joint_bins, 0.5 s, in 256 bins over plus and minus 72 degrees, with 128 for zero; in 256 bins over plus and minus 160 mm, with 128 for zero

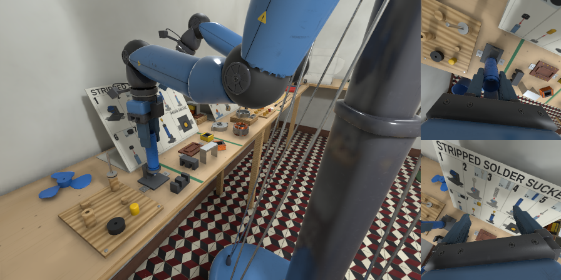R joints 25 -16 131 12 -82 150, 423 -327 269, 58 -4 -82, 8 -99 11, 94. L joints -41 15 83 0 -97 -158, 419 -78 149, 0 0 -100, -32 -95 0, 33. Torso joints 845. Base. Camera 234 444 413, 2 -90 -44, -100 -3 2

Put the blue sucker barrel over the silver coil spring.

128 128 128 128 128 128 255 128 128 128 128 128 116 127 128 128 128 128
